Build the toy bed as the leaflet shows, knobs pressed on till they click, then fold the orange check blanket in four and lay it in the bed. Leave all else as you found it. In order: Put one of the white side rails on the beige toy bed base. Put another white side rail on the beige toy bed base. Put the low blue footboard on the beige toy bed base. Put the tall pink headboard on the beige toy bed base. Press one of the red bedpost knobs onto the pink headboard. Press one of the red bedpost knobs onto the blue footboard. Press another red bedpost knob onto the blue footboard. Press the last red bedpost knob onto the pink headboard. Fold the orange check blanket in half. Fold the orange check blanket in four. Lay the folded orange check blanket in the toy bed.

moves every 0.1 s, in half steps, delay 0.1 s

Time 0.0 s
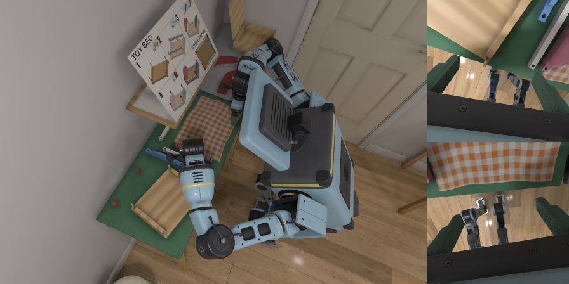C559 R539748434499600500526501597110e577710500 L495752359500600500526500597110e514710285

hold
L516512487
L544532468
L544532467500498500500
L522516483
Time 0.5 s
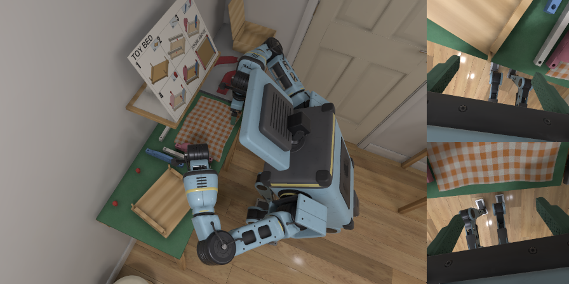C559 R539748434499600500526501597110e577710500 L501757354500600500526500597110e516713279

hold
hold
hold
B505502494
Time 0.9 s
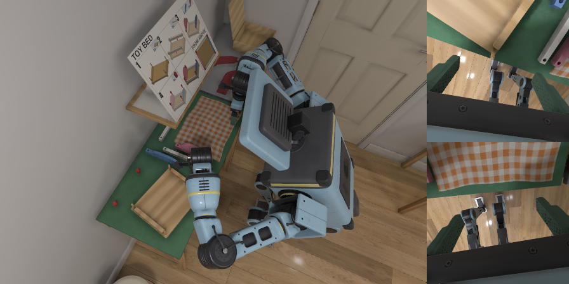C559 R539748434499600500526501597110e577710500 L502757354500600500525500597110e516713278

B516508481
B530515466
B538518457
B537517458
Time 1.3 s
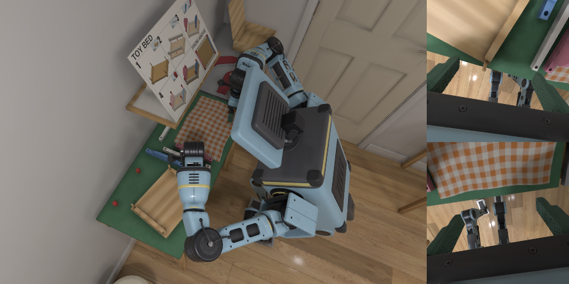C559 R535748438499600500533501594110e577710501 L492757361500600500532500595110e504713283

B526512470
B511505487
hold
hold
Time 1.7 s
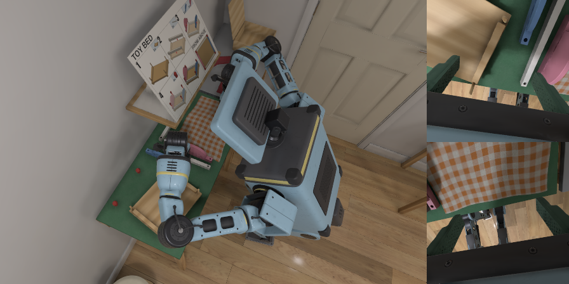C559 R529748443500600500540501592110e576710503 L481758369500600499539500592110e484713292

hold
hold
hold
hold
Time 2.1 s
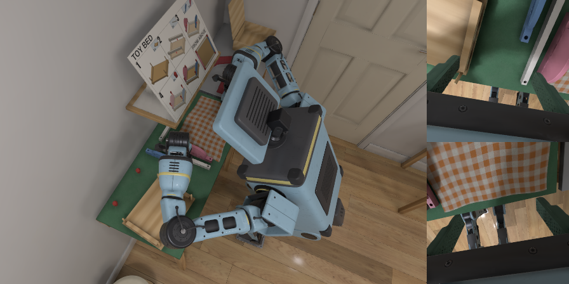C559 R530748443499600500539501592110e577710503 L482758369500600500539500592110e485713292

hold
hold
L491502507504514506460
L482502512507530509460
L477504519508536512460
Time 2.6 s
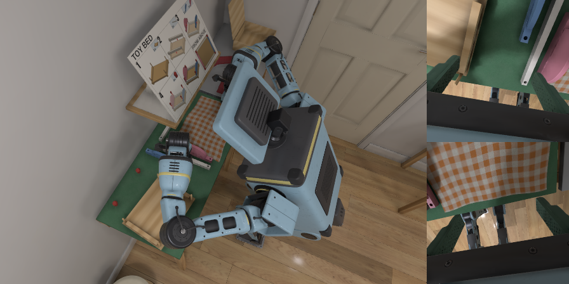C559 R530748443499600500539501592110e577710503 L481758369498600501542500591110e485713292

L475508522508534512460
L476512527511534511460
L474514530511534509472
L475516533514534508500
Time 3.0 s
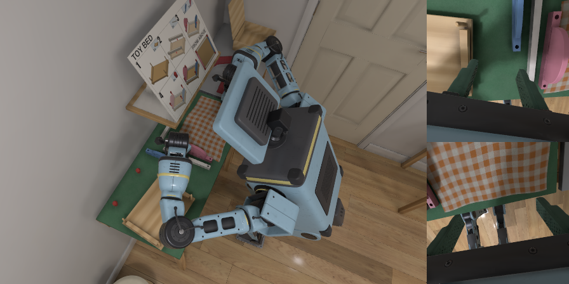C559 R530748443499600500539501592110e577710503 L476759374491599509565499576052e484716292

L476518536515534506500e496516500
L476520537516534504500
L474522541516534503500
L473524543516534503500
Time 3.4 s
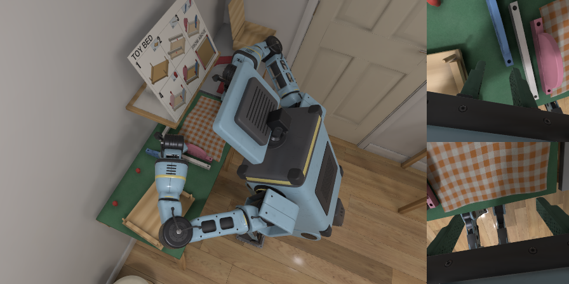C559 R530748443499600500539501592110e577710503 L470764383491597523584495554038e482722294

L472524545516534504500
L474524546517534505500
L474526546517534505500
L472528545516534504500
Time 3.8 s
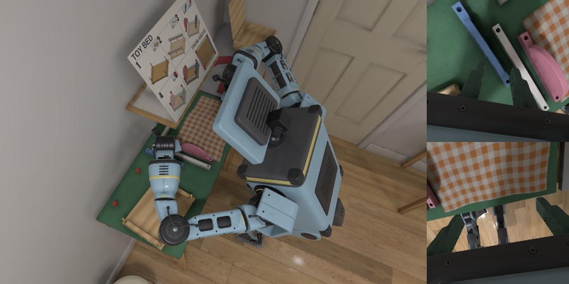C559 R530748443499600500539501592110e577710503 L464769393497593536595492530038e480729297

L474526546516534504500
L474526546516534504500
L474526546516534504500e494528530
L477524545516534504500e494526534
